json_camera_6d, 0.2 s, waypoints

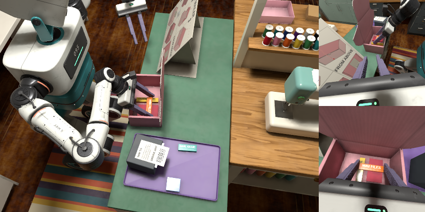R -39 -3 1134, 63 41 66, -5 87 -49, 93. L -83 -292 1152, 27 94 20, -94 30 -14, 34. Base. Camera 1016, -2 -49 -87
{"right": {"position": [-0.039, -0.003, 1.134], "rotation": [0.771, -0.280, -0.572, -0.051, 0.868, -0.493], "gripper": 0.093}, "left": {"position": [-0.083, -0.292, 1.152], "rotation": [0.194, 0.146, -0.970, -0.944, 0.297, -0.145], "gripper": 0.034}, "base": [0.000, 0.000, 0.000]}

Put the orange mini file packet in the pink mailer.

{"right": {"position": [-0.039, -0.003, 1.134], "rotation": [0.771, -0.279, -0.573, -0.051, 0.869, -0.492], "gripper": 0.108}, "left": {"position": [-0.083, -0.292, 1.152], "rotation": [0.194, 0.146, -0.970, -0.944, 0.297, -0.144], "gripper": 0.034}, "base": [0.000, 0.000, 0.000]}
